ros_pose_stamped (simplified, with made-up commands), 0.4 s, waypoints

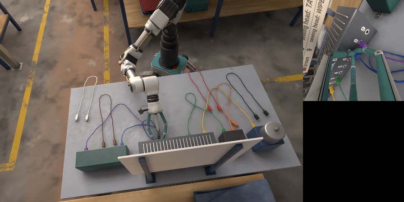R 345 -853 62, 49 -65 -58, -35 47 -81, 4, tips 0 2 193, 10 5 198, -11 5 198. Base. Camera 506 -1121 1039, -27 40 -87, 88 47 -6
pose: {position: {x: 0.3446, y: -0.8535, z: 0.0624}, orientation: {x: -0.279, y: 0.845, z: -0.433, w: 0.145}}
gripper: {position: 0.0041}
thumb: {thumb_x: 0.0000, thumb_y: 0.0017, thumb_z: 0.1933}
index: {index_x: 0.0104, index_y: 0.0049, index_z: 0.1978}
middle: {middle_x: -0.0110, middle_y: 0.0050, middle_z: 0.1980}
base: {forward: 0.0000, left: 0.0000, turn_left: 0.000}

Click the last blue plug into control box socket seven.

pose: {position: {x: 0.3502, y: -0.8596, z: 0.0584}, orientation: {x: -0.274, y: 0.847, z: -0.434, w: 0.138}}
gripper: {position: 0.0334}
thumb: {thumb_x: 0.0000, thumb_y: 0.0147, thumb_z: 0.1881}
index: {index_x: -0.0235, index_y: -0.0131, index_z: 0.1800}
middle: {middle_x: 0.0235, middle_y: -0.0134, middle_z: 0.1802}
base: {forward: 0.0001, left: -0.0003, turn_left: 0.000}
